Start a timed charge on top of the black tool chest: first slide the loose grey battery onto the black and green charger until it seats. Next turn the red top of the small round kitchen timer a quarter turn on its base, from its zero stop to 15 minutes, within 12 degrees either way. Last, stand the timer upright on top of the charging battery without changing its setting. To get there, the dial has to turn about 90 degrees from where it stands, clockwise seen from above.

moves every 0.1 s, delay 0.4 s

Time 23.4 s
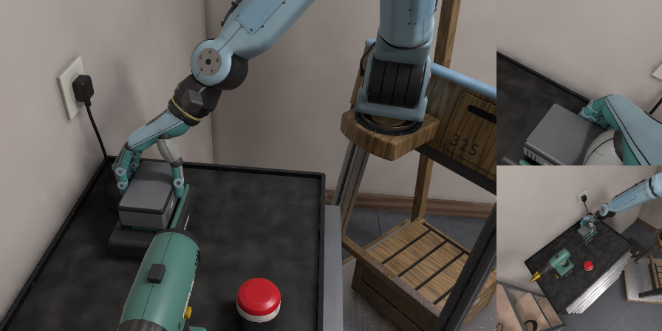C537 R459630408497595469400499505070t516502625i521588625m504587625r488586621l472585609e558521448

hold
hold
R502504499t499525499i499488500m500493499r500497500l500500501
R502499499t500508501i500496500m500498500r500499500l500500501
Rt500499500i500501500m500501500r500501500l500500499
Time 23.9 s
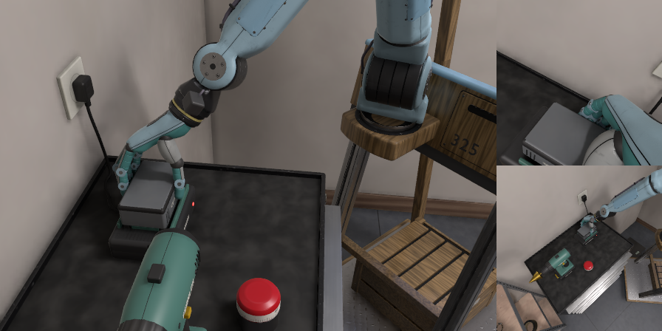C537 R459630408497595468400498505070t518502624i521587625m505586625r488585621l472584609e556520451

R502499499l500501499
Rm500501500r500501500
Rt500499500i500501500r500501500
Rt500497500i500503500m500503500r500503500l501501501
Rt500494500i500508500m500509500r500509500l501505500
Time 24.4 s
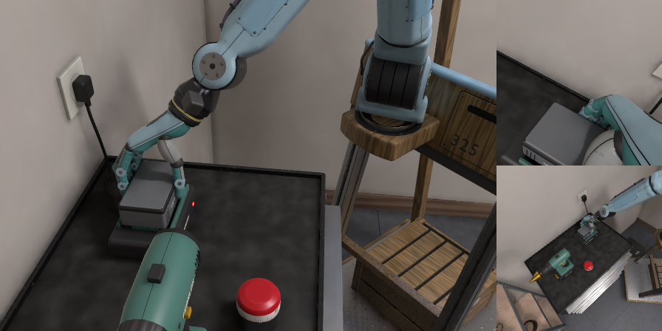C537 R459630408497595469400499505074t517500624i521589625m505588625r488586621l472584609e557521449

Rt499492500i500511500m500513500r500511500l500510498
Rt498493499i500507500m500511500r500510500l500512496
Rt498497500r500508500l499513494
R501495501t499501500i500502500l500507497
R501488501i500502500l500503499
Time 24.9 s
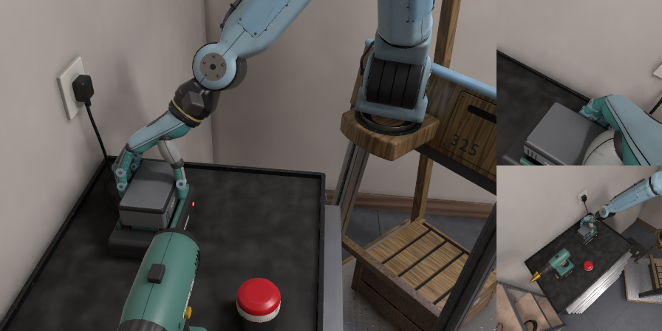C537 R460630408497595469400499505085t517495624i521595625m505594625r488593622l473590609e557521449

R502476499499500500500
R504465497
R513464489495500500500
R526472477490501501500
R536484469486501501500
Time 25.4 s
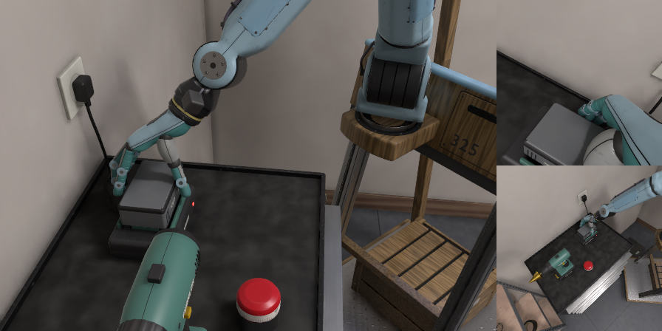C537 R460628408497595469400499505096t515492624i521603625m505603625r487603622l472603603e561521448

R541493465485501501500
R540498466485501500500
R538501468487502500500
R535502470487502501500
R535504470487501501500m499500500
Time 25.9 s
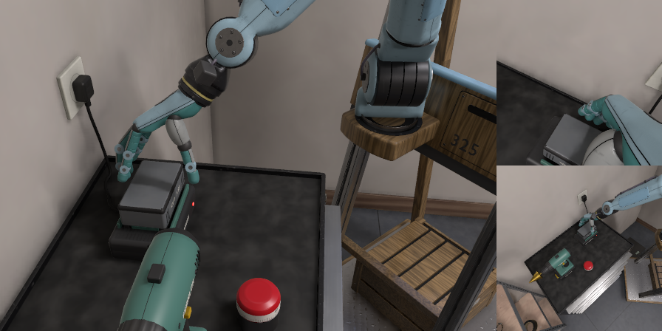C537 R468618400496591459400499506096t515492624i521603625m505603625r488603622l473600604e570517454

R538507467485501501500
R543511462484501501500
R546516459483501501500e497506480
R545519460484501501500e496508471
R540520465485501501500e496510468
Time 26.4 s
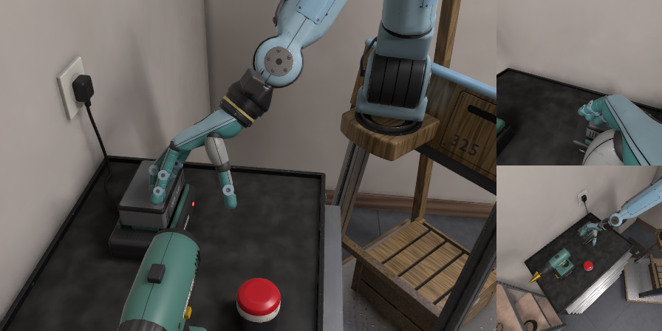C537 R482619386494582442400499509096t515492624i521603625m504603625r488603622l473600604e565515464

R533518472488501501500
R524514480491501501500
R516509487494500500500
R509505493
R504501497498500500500
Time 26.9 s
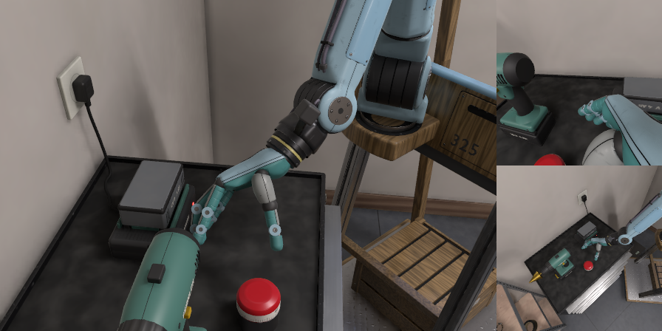C537 R499625370492567426401500511096t515492624i521603625m504603625r488603622l473600604e564518453

hold
hold
hold
hold
Rt500499500i500501500m501500500r500497500
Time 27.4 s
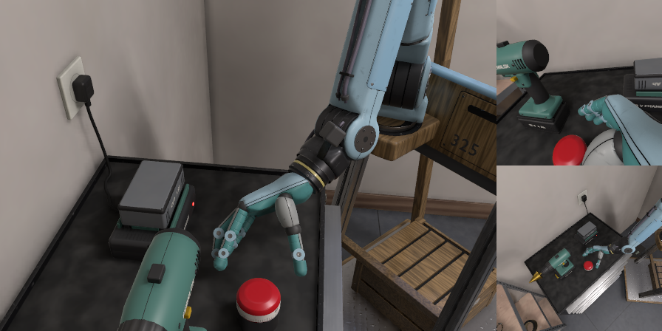C537 R505628365491562422401500511096t515492624i521603625m504603625r488603622l473601604e563520449

Rt500498500i501502500m501501500r500478498l500489504
R501499501t500497499i502502499m502503500r501445478l504459501
Ri502502499r502443454l507441478
Rr502465450l505454454
Rm501501500r502491467l502481457
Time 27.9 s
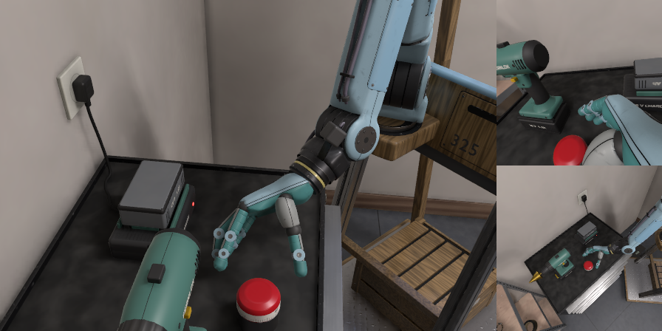C537 R505628365491561422401500511096t515491624i521603625m504603625r488601622l473600604e563520449

Rl500500479
Rl500502494
Rl500501497
R500502499t500508501i500492501m500497500l500500497
R500507496t500510501i500491501m500493500
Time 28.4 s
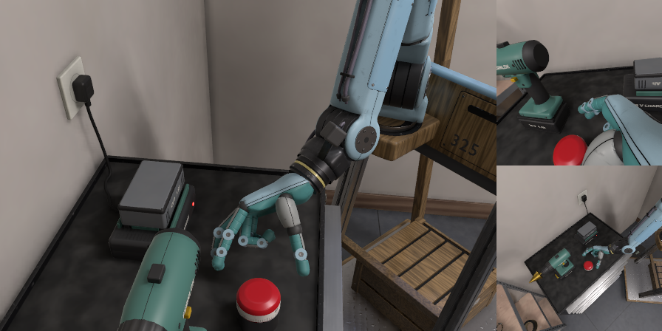C537 R505628365491561422401500511096t515488623i523605624m506606625r490540568l478538565e563520449

R499513493t500509501i500492501m500490500
R499518490t499507500i500494500m500490500
R499520489t499506500i500494500m500495500
R499519489t500506500i500495500m500495500
R500515492t500507500i500494500m500495500
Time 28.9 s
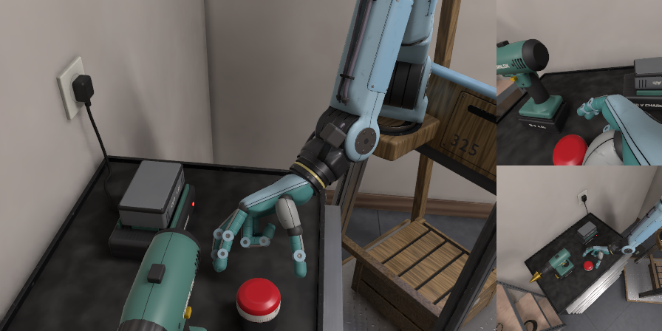C537 R504630365491562422401500511088t516496624i523597625m506601625r490540567l478539560e562521447

Rt500506500i500494500m500495500
Rt500505500i500494500m500495500
Rt500505500i500494500m500495500
Rt500505500i500495500m500495500
Rt500499500i500495500m500495500
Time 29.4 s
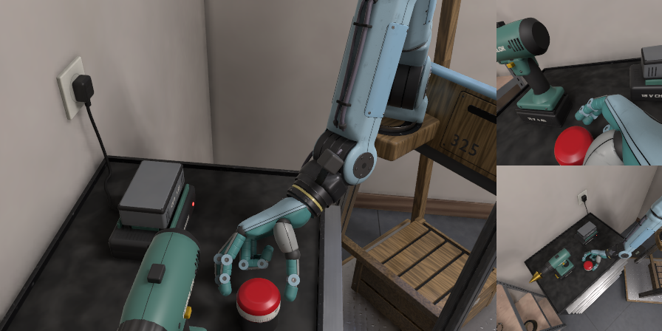C537 R504637360491562422401500511068t515506624i523588625m506590625r490540567l478539560e559525439

Rt500499500i501500500m500495500
Rm500495500
Rt500506500i500498500m500499500r500500499
Rt501518499i499492500m500494499r500500498l501500498
Rt502529496i499486499m500488497r500500497
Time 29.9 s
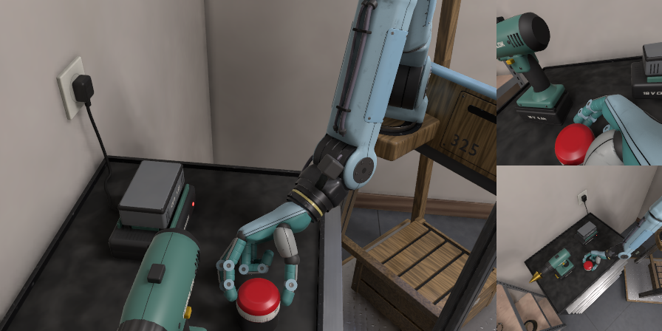C537 R504638360491561422401500511059t515509624i523582625m506583625r490540567l478539560e559525438

Rt502532494i499485498m500485496r500500497l501500497
Rt502532493i498484497m500484496r500500497
Ri498484497r500500497l501500497
Rr500500497
Rr500500497l500500498
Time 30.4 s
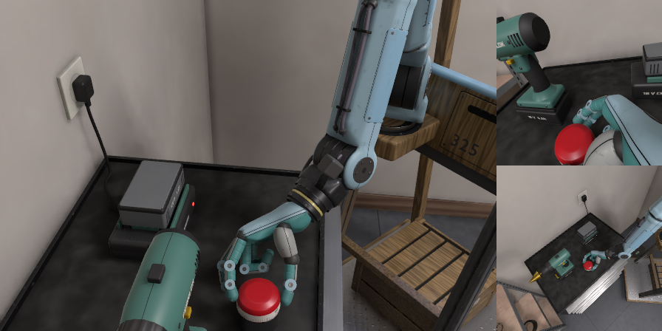C537 R504638360491561422401500511055t515511624i524580626m506582625r490540564l479539558e559525438

Rr500500497l500500498
R500502500
R500506500r499501498l500501498
R500507500
R500508500
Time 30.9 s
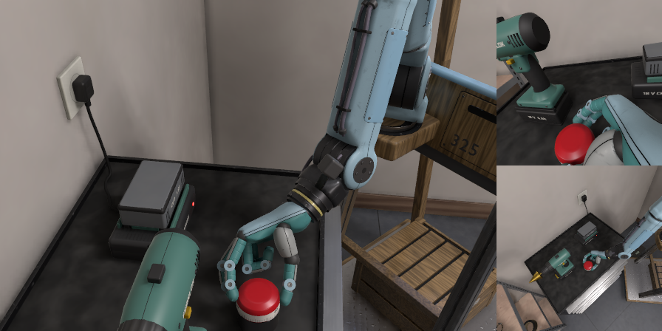C537 R504638360491561422401500511054t515512624i524580625m506582625r491540560l479539554e559525438

R501508500501503500500r500501499l500501499
R502507500501508499500
R503507499501515499500
R503507499501521499500r500502499l500501499
R504506498501526499500
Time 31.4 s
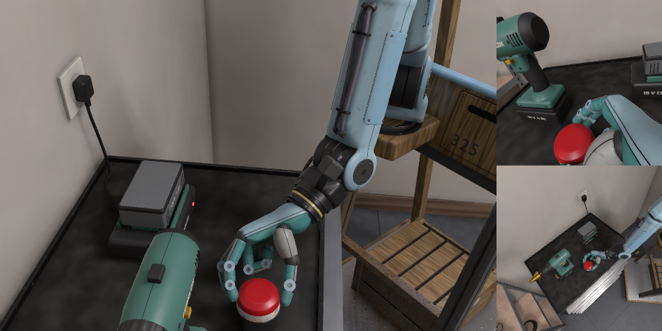C537 R504638360491561421401499511054t517510624i525579625m507581625r490540557l479540552e558526437

R504506498501529499500
R504506498501530499500
R504506498501531499500
R504507498500531499500
R504507498500531498500
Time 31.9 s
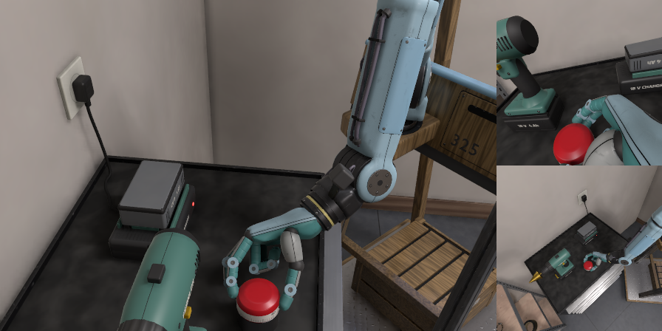C537 R504638360472561426406499535054t517510624i525579625m507580624r490542556l478542551e566528431

R504507498500531498500
R503506498501531498500
R503506497501531498500
R502506497500531499500
R502507497500531499500
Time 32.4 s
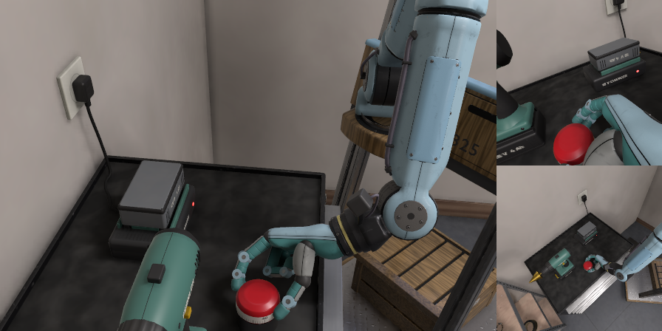C537 R504638360443560444429500571054t517510624i525579625m507580624r490543556l478542551e571534422

R502507497500531499500
R501507497500531498500
R501506497500531498500
R500506497500530499500
R500506498500528499500
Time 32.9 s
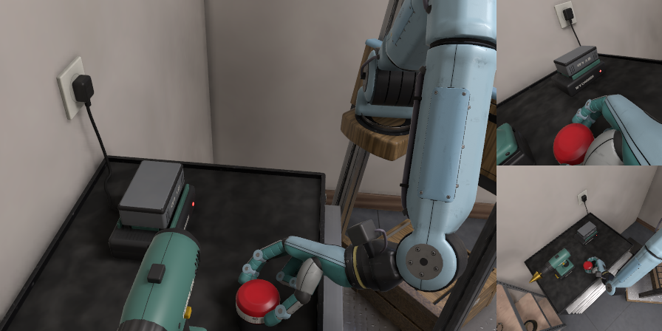C537 R505638359425560473466500594054t517510624i525579625m507580624r490543556l478542551e569544411

R499506499499522499500
R499506500499517499500
hold
hold
hold
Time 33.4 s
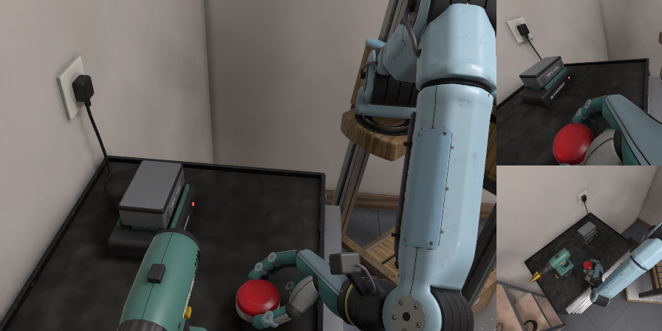C537 R505638359421561505506499600054t518510624i525579625m507580624r490543556l478542551e565556401

hold
R498499503
R497490505500499499500
R494476509500497499500e504480514
R490461514499494500500
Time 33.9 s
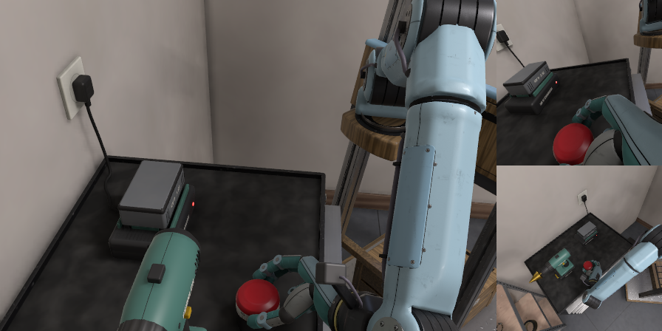C537 R505639359422561514517500598054t518510624i525579625m507580624r490543556l478542551e563558400

R485451521499489500500t503533494i498485498
R478449529499484500500
R472453537500480500500
R469459541500478500500
R467466543500477500500
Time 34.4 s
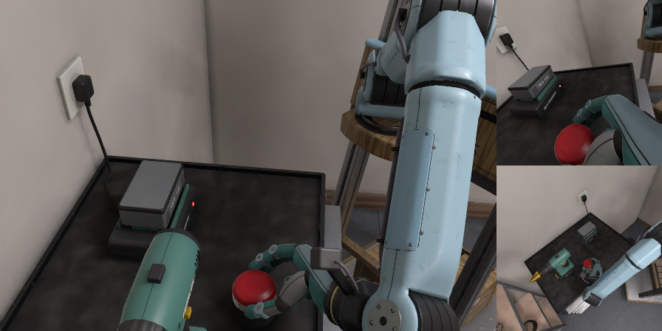C537 R503631361422562511513500599054t515511624i524579625m506581625r490543556l478542551e564550406

R466470544500476500500t504532494
R466475544500476500500
R466480544500476500500
R466486544500477500500
R466491544500477501500
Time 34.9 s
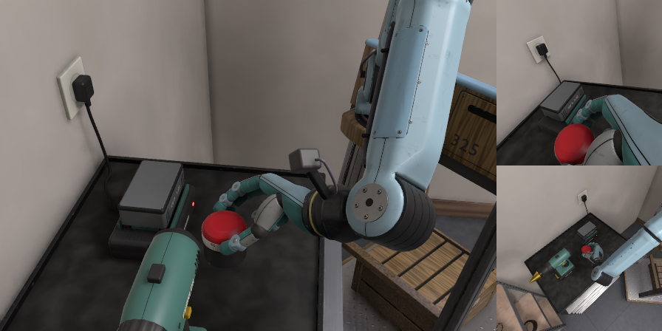C537 R491614375422562487484500599054t515511624i524579625m506581625r490543556l478542551e564529430

R465495544500477501500
R465498543500476500500
R466500543500477500500
R468502541500478500500
R474508535500482500500
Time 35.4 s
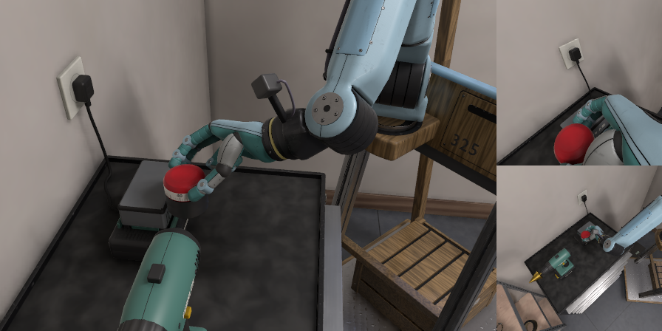C537 R476607392431561462452500588054t517511624i524580625m506581625r490543556l478542551e565518453

R480514526500486500500
R489518515
R495516508500496500500
R499510503
R500504501
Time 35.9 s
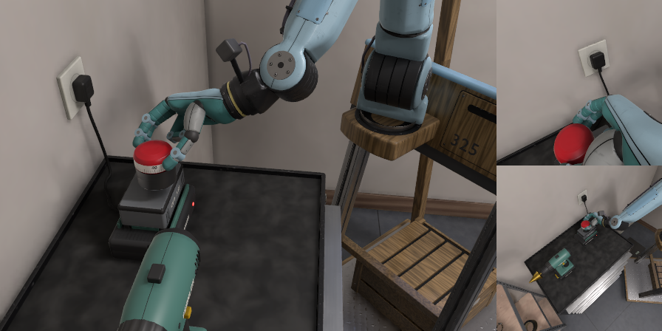C537 R463609407445561443428500569054t517511624i524580625m506581625r490543556l478542551e563515465

hold
hold
hold
Rt500517498i499492499m500492498
Rt499500500i500499500m500499500
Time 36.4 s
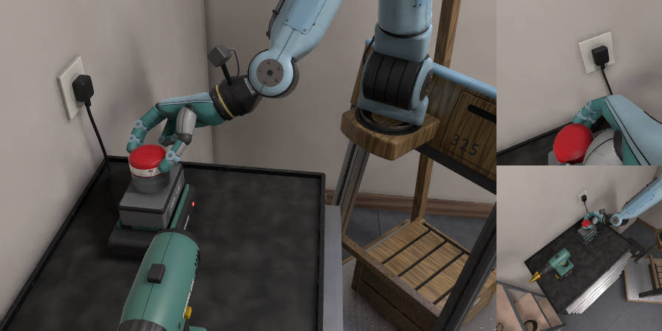C537 R461614409449561440424500565054t518511624i525580625m506580625r490543556l478542551e561516464

Rt500499500i500501500m500501500
hold
Rt500501500i500501500m500502500
Rt500501500i500502500m500502500
Rt500497500i500505500m500505500
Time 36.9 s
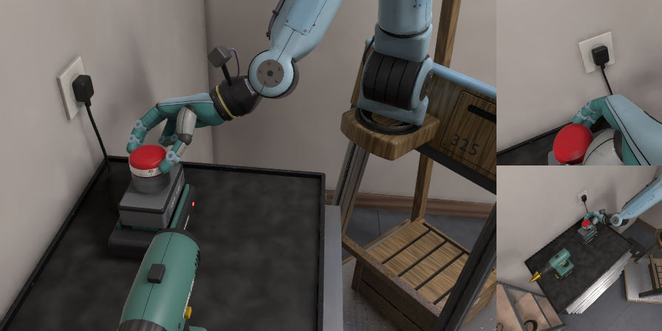C537 R461614409449561440424500565057t518508624i525580625m507580625r490543556l478542551e561516463

Rt498494500i499508500m500508500r500498503l500499501
Rt497495500m500506500r500498506l501498505
Rt498499500r500499505l500498504
R502496502t499500500i500502500m500502500r500500503l501498506
R504490504t499497500i500505500m500505500r500500502
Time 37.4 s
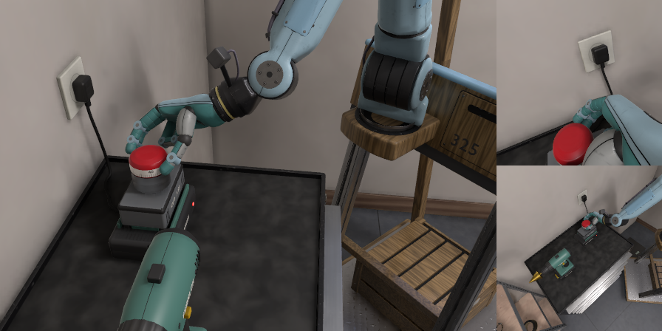C537 R461614409449561440424500565064t518506624i525584625m507585625r490543556l478542551e561516463

R505483510500497500500t499493500i500508500m500508500r500500502l501500504
R506478516500491500500i500507500m500507500r500500502l500500502
R504480521500486500500r500500502
R501485522500484500500r500500502
R499491520500483500500
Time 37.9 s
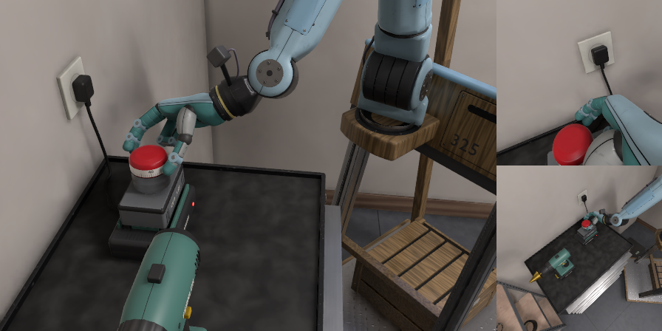C537 R461613410449561440424500565077t515500624i524593625m507592625r490541562l479539558e562515466

R499495518500483500500
R499496517500483500500
R498497516501484500500
R498497516501485500500
R498497516501485500500
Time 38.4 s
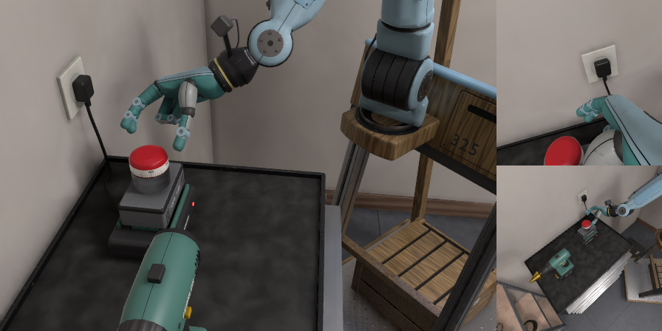C537 R462606417461561431413500549088t515495624i524598625m507598625r490541565l479539559e567513477

R498496517500483500500
R498496518500482500500
R498496518500480500500
R498496521500477499500
R497496524500474499500
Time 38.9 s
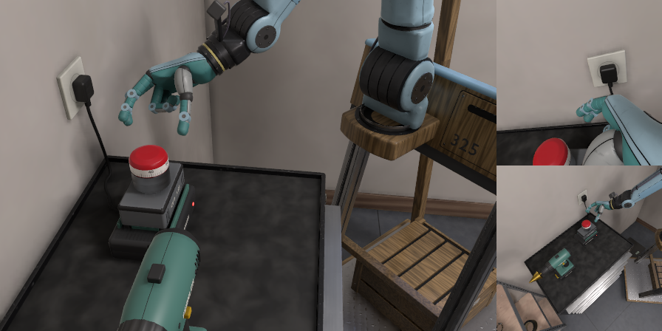C537 R461605423477561425404499529088t515495624i524598625m507598625r490541565l479539559e566512481

R497496526501473499500
R498496524501474499500
R499497520501479499500
R500497514500484500500
R500498509500491500500
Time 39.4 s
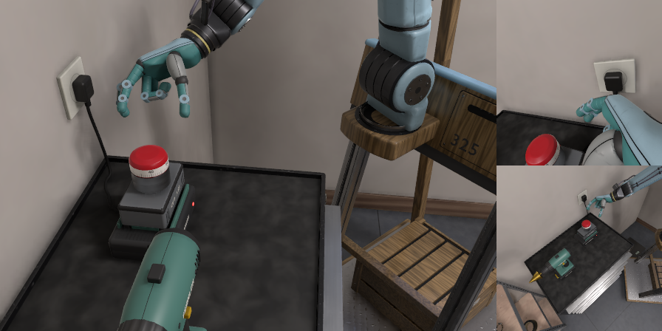C537 R460603432501561421400499499088t515495624i524598625m507598625r490541565l479539559e559514481

hold
hold
hold
hold
hold
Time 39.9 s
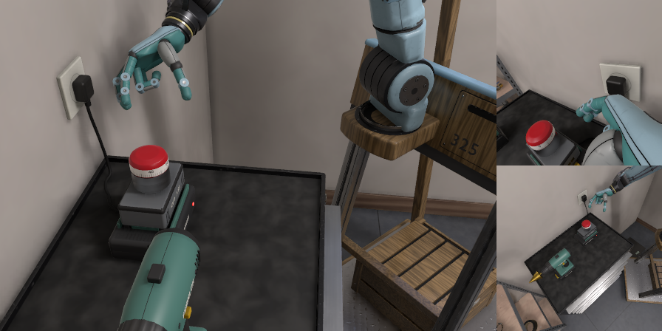C537 R460602438520562424403500474088t515495624i524598625m507598625r490541565l479539559e551515480

hold
hold
R501499499
hold
hold
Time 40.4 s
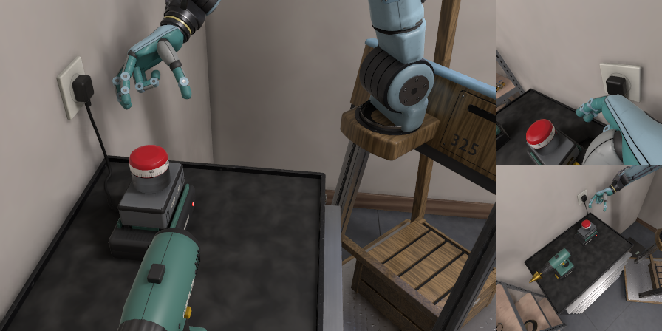C537 R460602439521562424404500474088t515495624i524598625m507598625r490541565l479539559e551516480

hold
hold
hold
hold
hold
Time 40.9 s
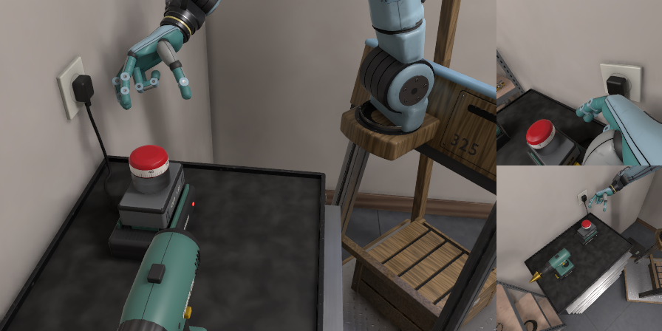C537 R460602438521562424404500474088t515495624i524598625m507598625r490541565l479539559e551516480

hold
hold
hold
hold
hold
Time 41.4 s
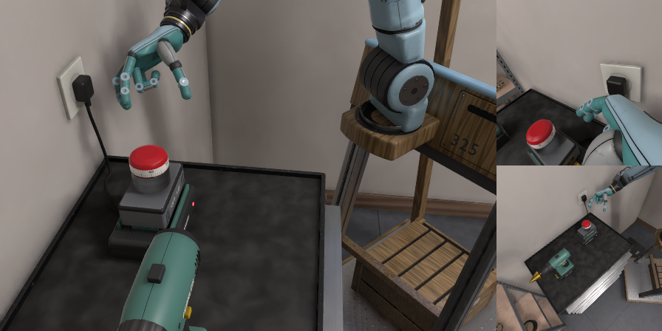C537 R460602438521562424404500474088t515495624i524598625m507598625r490541565l479539559e551516480

hold
hold
hold
hold
hold
